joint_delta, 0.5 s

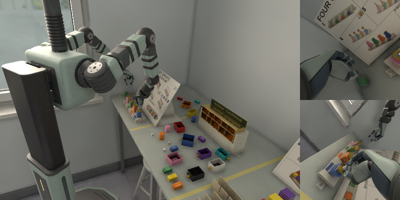R joints 118 2 -3 111 -35 10 -64, 450 -109 91, 0 0 -100, 50 86 0, 0, tips 14 33 89, 17 41 90, 5 36 56, -9 34 50. L joints 111 0 -2 70 -20 -7 -22, 644 138 125, 0 0 -100, -86 50 0, 22, tips 12 -22 104, 20 -57 106, 5 -57 105, -8 -33 56. Torso joints 817. Base. Camera -420 -781 708, 74 50 -46, 57 -82 2

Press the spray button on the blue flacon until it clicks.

R516499498516502497500505t500491503i498512502m500500504r500499504 L504500500505500502500499t500500500i500500500m500499500r500500500 B500500500
